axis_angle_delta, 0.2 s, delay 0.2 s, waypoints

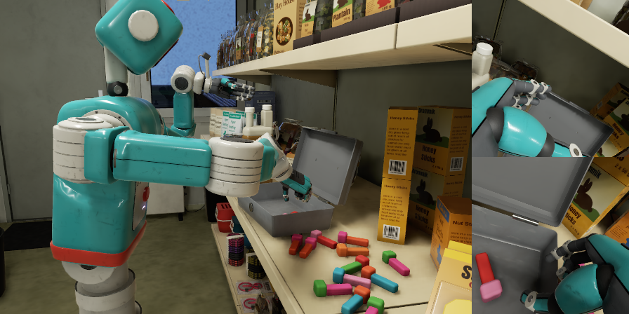R 411 116 80, 0 46 -89, 100 -4 -2, 22, tips 10 9 82, 10 53 83, 4 29 49, -7 27 43, -15 25 39. L 291 277 324, 80 -57 -19, -56 -82 10, 63, tips 10 8 81, 14 -69 82, 3 -70 83, -8 -70 80, -19 -69 68. Camera 282 -655 340, -1 98 -21, 100 1 0

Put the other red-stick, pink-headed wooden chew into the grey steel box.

right position: 1.4 -3.0 0.7; rotation: -0.06 -0.22 0.97 8.7; gripper: 2.1; thumb: 0.0 0.1 0.0; index: 0.0 0.0 0.0; middle: 0.0 0.0 -0.1; ring: 0.0 0.0 -0.1; little: 0.0 0.0 0.0
left position: 0.0 0.0 0.0; rotation: 0.63 -0.77 -0.08 0.1
